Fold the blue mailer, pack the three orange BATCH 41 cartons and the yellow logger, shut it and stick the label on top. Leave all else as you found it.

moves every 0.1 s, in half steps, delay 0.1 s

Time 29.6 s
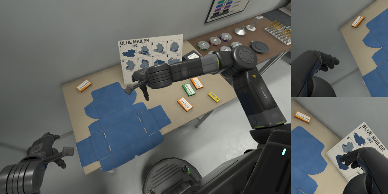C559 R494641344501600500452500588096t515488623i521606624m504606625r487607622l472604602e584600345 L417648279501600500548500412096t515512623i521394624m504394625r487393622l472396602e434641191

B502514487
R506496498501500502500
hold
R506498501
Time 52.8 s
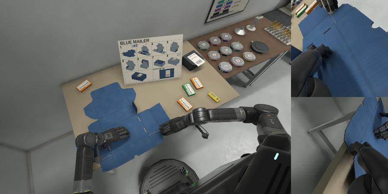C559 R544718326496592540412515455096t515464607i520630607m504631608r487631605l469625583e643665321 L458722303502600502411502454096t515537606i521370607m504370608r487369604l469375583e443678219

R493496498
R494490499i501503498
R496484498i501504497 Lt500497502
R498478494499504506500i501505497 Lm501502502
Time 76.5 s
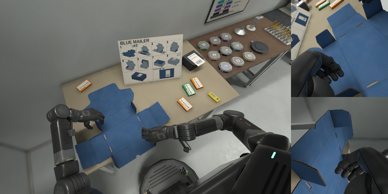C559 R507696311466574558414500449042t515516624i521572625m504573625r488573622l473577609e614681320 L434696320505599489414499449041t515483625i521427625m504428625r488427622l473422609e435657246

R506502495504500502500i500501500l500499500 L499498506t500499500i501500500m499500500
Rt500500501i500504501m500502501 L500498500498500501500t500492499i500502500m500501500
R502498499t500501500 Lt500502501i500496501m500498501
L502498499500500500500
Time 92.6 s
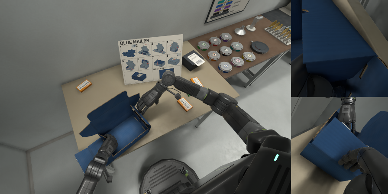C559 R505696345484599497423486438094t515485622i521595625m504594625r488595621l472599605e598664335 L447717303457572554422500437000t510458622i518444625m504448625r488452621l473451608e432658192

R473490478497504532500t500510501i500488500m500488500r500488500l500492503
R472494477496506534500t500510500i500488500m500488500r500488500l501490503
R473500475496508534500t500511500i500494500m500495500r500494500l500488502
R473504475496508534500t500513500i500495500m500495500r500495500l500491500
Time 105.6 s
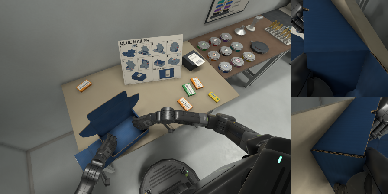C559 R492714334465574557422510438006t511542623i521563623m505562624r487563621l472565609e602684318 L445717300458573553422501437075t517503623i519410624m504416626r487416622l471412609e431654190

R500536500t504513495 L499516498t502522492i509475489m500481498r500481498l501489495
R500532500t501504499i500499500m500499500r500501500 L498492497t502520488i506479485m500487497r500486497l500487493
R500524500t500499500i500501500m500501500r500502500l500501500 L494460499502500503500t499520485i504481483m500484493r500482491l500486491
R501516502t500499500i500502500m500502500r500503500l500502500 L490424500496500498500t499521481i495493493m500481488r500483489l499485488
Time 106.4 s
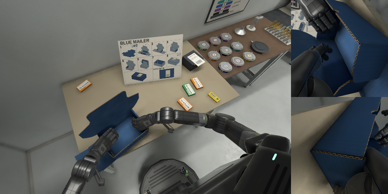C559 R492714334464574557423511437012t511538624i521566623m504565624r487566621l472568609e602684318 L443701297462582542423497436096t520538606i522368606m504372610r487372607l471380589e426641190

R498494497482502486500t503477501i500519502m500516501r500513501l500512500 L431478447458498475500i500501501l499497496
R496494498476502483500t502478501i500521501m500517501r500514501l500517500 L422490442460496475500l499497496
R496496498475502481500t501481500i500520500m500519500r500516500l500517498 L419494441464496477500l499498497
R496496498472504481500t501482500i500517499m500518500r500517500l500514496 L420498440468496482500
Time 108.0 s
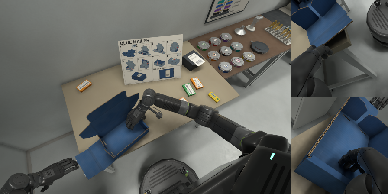C559 R490716330505600508423509437085t515497624i521597625m504596626r487597621l472597606e578673324 L395717258489599490423485437096t515537606i521370607m504370608r487369605l469375583e426642193

R504518499 L528478519m501499499e498486497
L521472517
Rm499502501 L521476517
R504516502 L523490520
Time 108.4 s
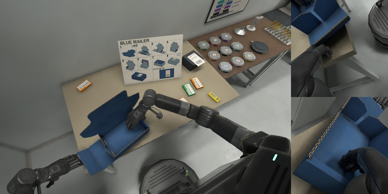C559 R489716330503600507423507437084t515497624i521596625m504595625r487597621l472597606e578674323 L401715261488599490424485437096t515537606i521370607m504370608r487369605l469375583e425640193

Rm499503501 L526502520
L527512522
Rm499504501 L527516522
L527514522502500499500
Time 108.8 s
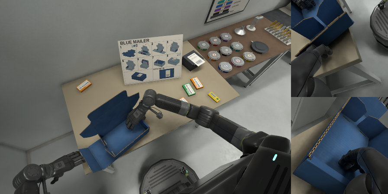C559 R489716330502600507423506436084t515497624i521596625m504595625r487597621l472597606e578674323 L405713265488599490424485437096t515537606i521370607m504369608r487369605l469375583e425641194

Ri501501501 L524508522503500498500
Rm499505501 L522494518505500496500
L522480518505500494500
Rm499505501 L526470520505500494500m499496498
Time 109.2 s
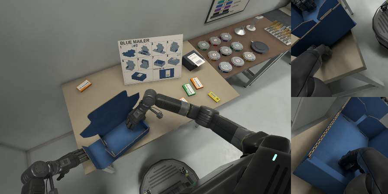C559 R489716330502600507423506436084t515497624i521596626m504595625r487597621l472597606e578674323 L410716269490599492423487437096t515537606i521370607m505373610r487369605l469375583e426643195

L527470522505502494500m499494497
Ri500502499 L519480518m499493497
Lm500494497
Rt500504501m500499501r500496500l500497501 Lm500495498
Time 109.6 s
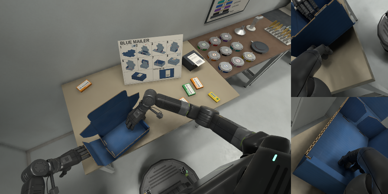C559 R489716330502600507423506436085t515497624i521595626m504598625r487597621l472597606e578674323 L415711273495600496423493437096t515537606i521370607m504372609r487369605l469375583e425642195

Rt500508501i500499500m500497500
Ri500498501 Lm500497498
R506516501m500497501l500499501 Lm500499498
Rr500499500 Le504514499
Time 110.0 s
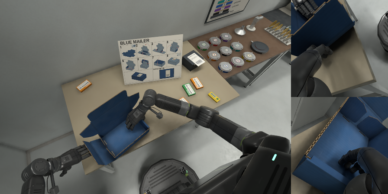C559 R489716330502600507423506436080t515503625i521597626m504598625r487593621l472594607e578674323 L415711273495600496423493437096t515537606i521370607m504368608r487369605l469375583e425642195

Rt500499500i500499500 Lm500499499e508524497
Lm500499499e510530497
Rt500498500 Le512530499
Rt500498500i500501500 Le513532500
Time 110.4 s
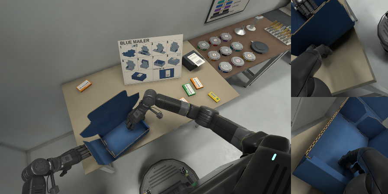C559 R489716330502600507423505436079t515503625i521597626m504598625r487592621l472594608e578674323 L415710273495600496423493437096t515537606i521370607m504369607r487369605l469375583e427646194

L504496502500498500500t500497503i500503503m500503503r500504503l501502503e513534500
L520488510502498496500t500491508i500509508m500509508r500510508l502506508
Rt500502500i500499500 L535478519505498494500t500488509i500513510m500511510r500513510l502509510
Rt500505500i500498500m500497500 L540472525505498494500t500490508i500514510m500511509r500513509l502509509
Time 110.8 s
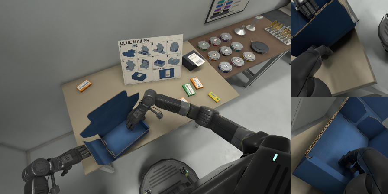C559 R489716330502600507423505436082t515501625i521597626m504598625r487592621l472594608e578674323 L415710273495600496423494436096t515535608i521372609m504372610r487371607l470376585e429652194

Rm500496500 L538470526505500494500t501493505i500514509m500511508r500513508l501510509
Rt500502500m500497500 L535468529507500492500t501495503i500513507m500512507r500512507l500510508
Rt500499500i500499500r500499500 L532468528507500492500t500496502i500514505m501512504r500511504l500510508
Rt500497500 L532468528511500494500t500496502i500513502m500511501r500511502l500509506
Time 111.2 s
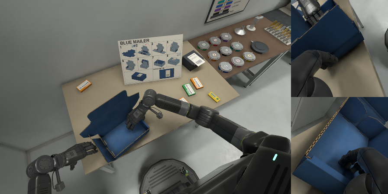C559 R489716330502600507423505436077t515505625i521597626m504597625r487592621l472594608e578674323 L423705278500600500424500436096t515523618i521389622m503389623r487388619l472388597e429652195

Rm500499501 L534470527515500496500t500493504m500512500r500512500l501510506
Rt500498500i500500501 L533472523519498495500t500492504i500509500m500512500r500512500l501510505
Rt500498500 L529476521522498493500t500489504i500512500m500512500r500512500l500509504
L529480521525498493500t500487502i500513500m500512500r500513500l500509503
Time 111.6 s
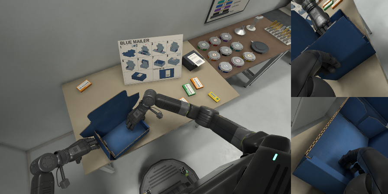C559 R489716330502600506423506436081t515502625i521597626m504597625r487591621l472594608e578674323 L431698285504599511424510436092t515515622i521406625m504409625r487405621l472403606e429653194

L530484522528498493500t500490501i500513500m500512500r500512500l500511502
Rt500504500i500498499m500498500 L533488523532496493500t500490500i500513500m500506500r500512500l500512501
Rt500507500i500497500m500497500 L536492523533494490500t500488500i500505500m500505500r500505500l500511500
L534498524533494490500t500488500i500505500r500505500l500503500
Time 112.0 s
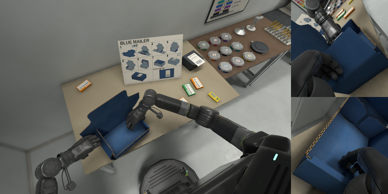C559 R489716330502600506423506436082t515500625i521597626m504597625r487591621l472594608e578674323 L436694289508596527426524438064t515502624i521421625m504424625r487419621l473415610e432655189

Rt500503500m500497501r500499500l500498501 L533504523533494490500t500488500m500502500r500504500l500503500
Rt500499500 L529510521531492491500t500488500l500503500
Rt500498500i500498500 L525516516528490493500t500497500i500501500m500501500
Rt500497500 L521518514523490497500t500488498i500504499m500504499
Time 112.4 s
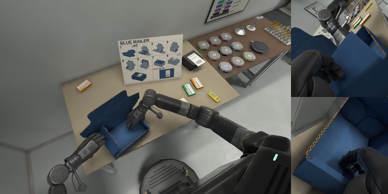C559 R489716330502600506423506436076t515506625i521596626m504596625r487591621l472593608e578674323 L443694294513586550431544442044t515487624i521429625m504427625r487426622l473423610e439664185

Ri500499500m500499500 L520518512518490504500t501479495i500508498m500506498e530530487
R501500502500500500500 L500500500500500500500t502478495i500508498m500506498
Lt501485496i500506499m500503499
Lt501492498
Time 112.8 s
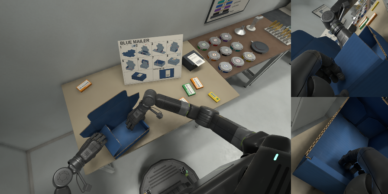C559 R489716330502600507423506436079t515503625i520597625m504596625r487591621l472592608e578674323 L445695296513581558434550444020t516469622i521436623m504432624r487427622l473425609e442667184

hold
hold
L502498499500500500500t500498500
Le493488498
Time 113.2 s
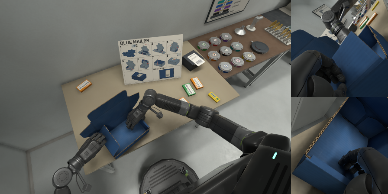C559 R489716330501600506423505436078t515502625i521596626m504595625r487591621l472592608e578674323 L444695296512581558434550444006t517458619i521441622m504434623r487427622l473425609e442667183

Le488482497
R502500499 Lt500499500
hold
hold
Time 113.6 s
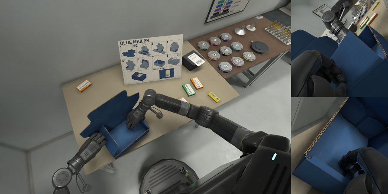C559 R489716330501600506423505436078t515502625i520595626m504595625r487591621l472592608e578674323 L444695296512581558434550444004t517457619i521441622m504434623r487427622l473425609e440665183

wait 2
Rt500499500 Lt498521505i500486503m500495502r500501500l500502500
Lt498523506i501482504m500494502r500499500l500500499
L503498500i501480503r500499500
Ri501501500 Li501485502l500499500
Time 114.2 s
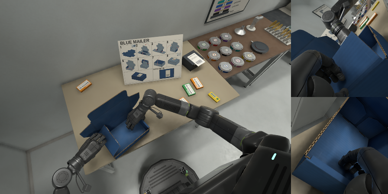C559 R489716330502600506423505436079t515501625i520595626m504595625r487591621l472592608e578674323 L444695296512581558434550444025t516471623i521433624m504430625r487428621l473426609e440665183

Lt500502500m500499500
Lr500501500
Li500498500
Li500500499
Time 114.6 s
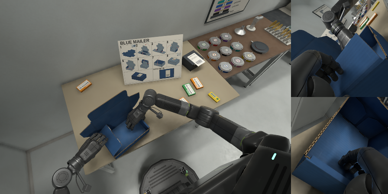C559 R489716330501600506423505436079t515501625i521595626m504595625r487591621l472592608e578674323 L444695296513581558434550444039t515479625i521421626m504428625r487427622l473425609e440665183

Li500501500e488480497
Li500503500e472452497
Li500503500e465438497
Li500504500e467438500
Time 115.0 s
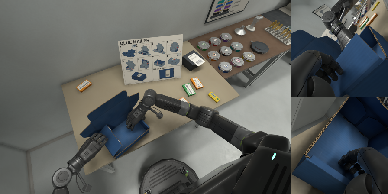C559 R489716330502600506423505436079t515501625i521596626m504595625r487591621l472592608e578674323 L444695296513581558434550444039t515479624i521422626m504428625r487427622l473425609e438661182

Li500504500e471444505
Li500505500e475448507
Le479454509
Li500504499
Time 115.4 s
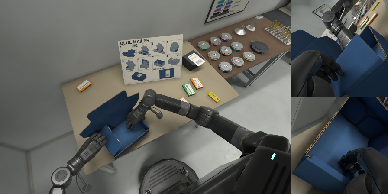C559 R489716330501600506423505436080t515501625i521596626m504595625r487591621l472592608e578674323 L444695296513581558434550444037t515479624i521425626m504428625r487428622l473425609e431649183

Rt500499500
hold
hold
hold
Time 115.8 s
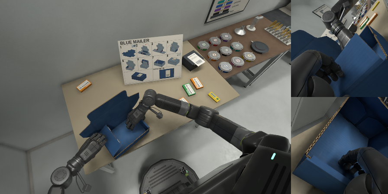C559 R489716330502600506423505436080t515500625i521596626m504595625r487591621l472592608e578674323 L444695296513581558434550444035t515479624i521429625m504428625r487428622l473425609e430645184

L501498502 B500499501
R500500500500502500500 L500498503500502500500 B500497503
L498500504i501500500 B500495505
R501500502500504500500 L498500507500502500500 B500493507
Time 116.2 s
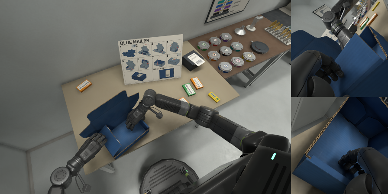C559 R489716330502600506423505437081t515500625i521596626m504595625r487591621l472592608e578674323 L444695296513580558434551444035t515479624i521429625m504428625r487428622l473425609e431646184

R500500503 L496500508500504500500i501500501 B501492509
R498500501500504500500 L493498508498506501500 B501490511
R497500500500506500500 L492500509498506501500i500499501 B501489512
R497500500502506499500 L491500512501506502500 B500488514
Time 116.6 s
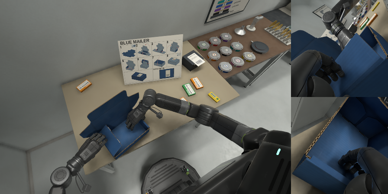C559 R489716330502600506423505436080t515500625i521596626m504595625r487591621l472592608e579675326 L444695296513581558434551444035t515479624i522429626m504428625r487428622l473425609e435648184

R497500500502506499500 L491500512501506502500 B501487515
R497500500500506500500 L489498511500506500500i500499500 B501486516
R497500500500508500500 L489498511498506501500 B501485517
R496500501500508500500 L488498514498508501500i500499499 B501484518
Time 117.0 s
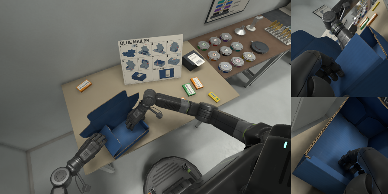C559 R489716330502600506423505436080t515500625i521596626m504594625r487591621l472592608e579675329 L444695296513580558434551444036t515479624i521428626m504428625r487428622l473425609e442651185

R497500500500508500500 L488498514500508500500 B501483518
R496500501500508500500 L488500514500506500500 B501483518
R496500501502506499500 L487500513500506500500i500499500e494508525 B501484518
R497500500502506499500 L489498511500508500500 B501485517
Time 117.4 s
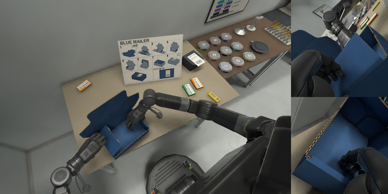C559 R489716330502600506423505437080t515500625i521596626m504595625r487591621l472592608e580675334 L444695296513581558434551444036t515479624i521428625m504428625r487428622l473425609e450654188

R497500500500508500500 L487498513500508500500 B501485517
R496500498500508500500 L489500511500506503500i500499501 B501485517
R497500500500506500500 L491500512500506503500 B501486516
R497500500502506499500 L493500511500506500500 B500487514
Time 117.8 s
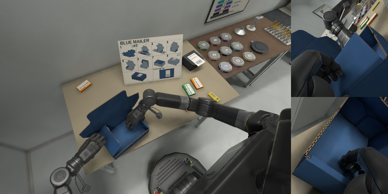C559 R489716330502600506423505436080t515500625i521596626m504595625r487591621l472592608e581676338 L444695295512581558434550444036t515479624i521427625m504428625r487428622l473425609e457656191

R497500500 L492498509500506500500 B500488513
R497500500500504500500 L493498508 B501490511
R500500500500504500500 L493498508500504500500 B501491509
R500500500 L495500506 B500493508
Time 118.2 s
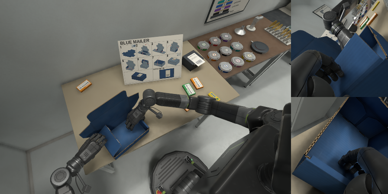C559 R489716330502600506423505436080t515500625i521596626m504595625r487591621l472592608e581676341 L444695295512580558434550444036t515479624i521428625m504428625r487428622l473425609e462658194

R500500500502502499500 L498500507498502501500 B500495506
Li500499500 B500497504
L500498500
hold
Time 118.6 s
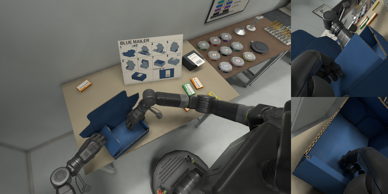C559 R489716330502600506423505436080t515500625i521596626m504594625r487591621l472592608e581676342 L444695295512581558434550444036t515479624i521428625m504428625r487428622l473425609e464658196

hold
hold
hold
R503502500500500500500 L508502501504498502500t500503500i501496500m500497500r500497500l500497500
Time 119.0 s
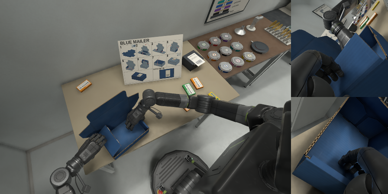C559 R488716330502600506423505436080t515500625i521596626m504595625r487591621l472592608e581676342 L444695295512581558434550444036t515479624i521428625m504428625r487428622l473425609e465658195

R503506500 L512504503510494503500
R503510500 L518508506509494505500t500502500i501495500m500498500
R503514500 L520510510508494507500i501495501
L517514509504494512500
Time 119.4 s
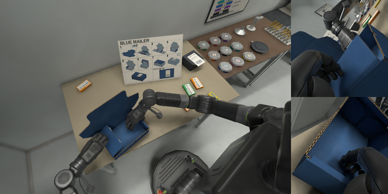C559 R488716330501600505423504436080t515500625i521595626m504594625r487591621l472592608e581676342 L445696296509578562435552444040t515481624i521426625m504425625r487425622l473423609e466659193

R503514500 L512518506501494517500
L508518504498492524500i500498500
L505518504496492531500i500499500
L507518502493492536500
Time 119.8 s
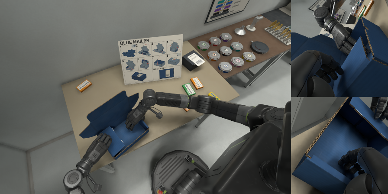C559 R488716330500600505423503436080t515500625i521595626m504594625r487591621l472592608e581676342 L448699297497577563432545442042t515481624i521422626m504425625r487425622l473422609e468660189

L508520504491494537500i500502500
L507524502491496537500i500503500
L503528500490496536500i500503500
L503530500489498534500i500503500
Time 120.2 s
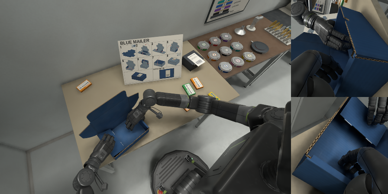C559 R488716330500600505423503436080t515500625i521595626m504594625r487591621l472592608e581676342 L448703297474577558426523437042t515481624i521423626m504425625r487425622l473422609e468656185

L504530502487498535500e490480500
L504528502485500532500i500503500e487482510
L502524503481500528500
L501524502477500526500
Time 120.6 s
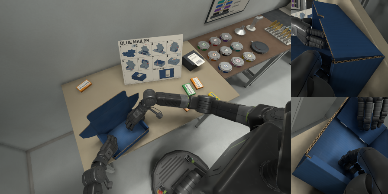C559 R488716330500600505423503436080t515500625i521595626m504594625r487591621l472592608e581676342 L448710297453573550424496435041t515481624i521425626m504425625r487425622l473422609e466652186

L501520502478500524500i501502499
L500512503486500518500
hold
L500502503498500501500
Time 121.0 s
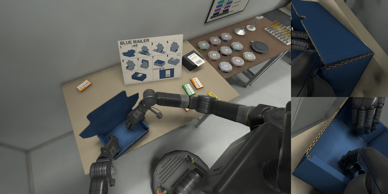C559 R488716330500600505423503436080t515500625i521595626m504594625r487591621l472592608e581676342 L448713297443571542426478437041t515482624i521426625m504425625r487425622l473422609e465653189

hold
R503514500
L498502501i500499501m500505500r500505500l500505500
L496502498
L495502496i500499500m500505500r500505500l500505500
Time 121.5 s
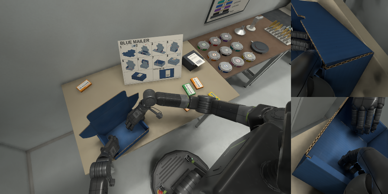C559 R488716329500600505423503436080t515500625i521595626m504594625r487591621l472592608e581676342 L448713297444571542426478437041t515482624i521425625m504426625r487426622l473423609e465653189

L492502496m500505500r500505500l500505500
Lm500505500r500505500l500505500
L493500498t500493499i500504500m500502499r500502500l500502500
L492498496497498502500t501480496i500510499m500505498
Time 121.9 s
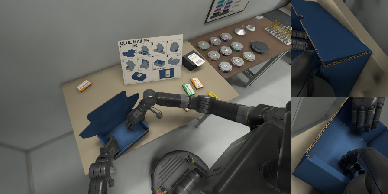C559 R488716329500600505423503436080t515500625i521595626m504594625r487591621l472592608e581676342 L447713296444571542426478437039t515481624i521424625m504430626r487432622l473430609e465653189

Lt503470491i499517497m501508497
L493496498t503474491i499519495m501511496
L493496498500500503500t502481493i500523494m501515495r500501500l500501500
L496496498501500502500m500515495r500504500l500504500
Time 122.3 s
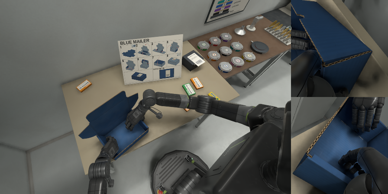C559 R488717329500600505423503436081t515500625i521596626m504596625r487591621l472592608e581676342 L446713295443572541426477437021t516465621i520427625m504432625r487433622l473431609e465653189

L497496500503500498500t501483494i500519495m500513496r500505500l500505500
Lt501483494i499515496m500510497r500505500l500505500
L503496500503500498500t501483493m500508498r500505500l500505500
L503496500503500498500t500489496i499508498m500507498r500504500
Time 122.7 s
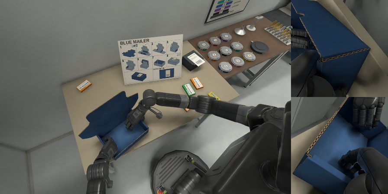C559 R488717329500600505423503436081t515500625i521596626m504595625r487591621l472592608e581676342 L445713295444572542426479437005t516460621i521439623m504442623r487438622l473436609e465652188

L501496502505500494500t500490497r500503500l500504500
L501498502509500488500t501486495i500509497m501508497r500502500
L498498501512500486500t501487496m501507498
L500500500512500486500t501488496i500506498
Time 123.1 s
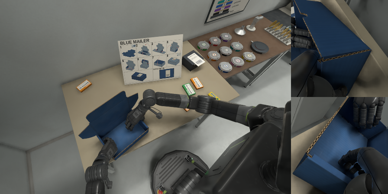C559 R488717329500600505423503436081t515500625i521596626m504595625r487591621l472592608e581676342 L446712295447573544425485436005t516461622i521440624m504442624r487442622l473441609e465651187

L500502500512498486500t501487496i499508498m500509497r500502500l500502500
L498502501510498490500t501483493i499509497m500510496r501504498
Lt502480491i499510496m500511495r501506498
L498502501502500499500t503477489i499512495m501512494
